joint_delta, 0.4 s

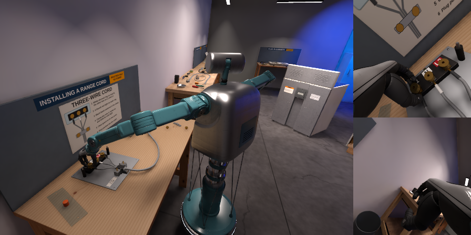R joints 43 109 -93 122 -71 -45 164, 376 -498 132, 65 2 -76, 76 -16 64, 18, tips 17 23 106, 17 70 108, 6 44 75. L joints 28 93 -57 69 103 -22 6, 374 721 51, 0 0 -100, -86 -51 0, 37, tips 15 -21 125, 24 -73 125, 7 -73 125. Torso joints 345. Base. Camera -474 868 723, 65 -61 -45, -67 -74 4

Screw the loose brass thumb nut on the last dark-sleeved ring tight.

R500500501501502501498501t500500500i500500500m500500500 L528449534409527446412490t500500500i500500500m500500500 B500500500
